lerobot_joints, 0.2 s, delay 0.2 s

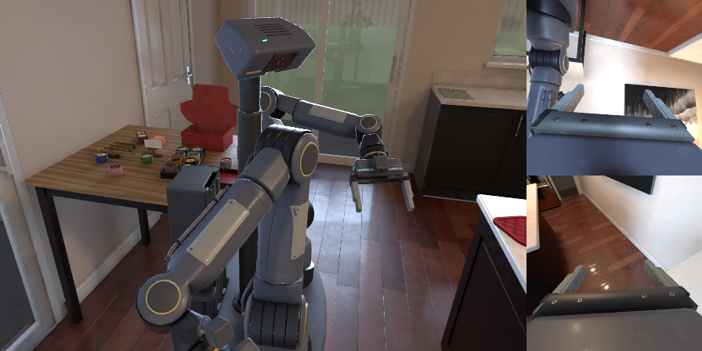R joints 91 -28 -29 120 60 76 72, 93 -512 278, 74 -46 -50, -53 -85 0, 110. L joints -26 -18 -6 120 33 59 103, 287 45 314, 15 -83 -54, 99 15 4, 110. Torso joints 504. Base. Camera 105 -772 758, -12 90 -43, 99 14 2
{"right_j1.pos": 91.0, "right_j2.pos": -27.8, "right_j3.pos": -28.8, "right_j4.pos": 119.8, "right_j5.pos": 59.7, "right_j6.pos": 75.8, "right_j7.pos": 71.7, "right_grip.pos": 100, "left_j1.pos": -26.4, "left_j2.pos": -17.6, "left_j3.pos": -6.2, "left_j4.pos": 119.9, "left_j5.pos": 33.5, "left_j6.pos": 59.3, "left_j7.pos": 102.7, "left_grip.pos": 100, "t1.pos": 503.5, "forward.pos": 0.0, "left.pos": 0.0, "turn_left.pos": 0.0}

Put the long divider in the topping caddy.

{"right_j1.pos": 91.0, "right_j2.pos": -27.8, "right_j3.pos": -28.8, "right_j4.pos": 119.8, "right_j5.pos": 59.7, "right_j6.pos": 75.8, "right_j7.pos": 71.7, "right_grip.pos": 100, "left_j1.pos": -26.4, "left_j2.pos": -17.6, "left_j3.pos": -6.2, "left_j4.pos": 119.9, "left_j5.pos": 33.5, "left_j6.pos": 59.3, "left_j7.pos": 102.7, "left_grip.pos": 100, "t1.pos": 503.5, "forward.pos": -83.1, "left.pos": 42.1, "turn_left.pos": 3.0}
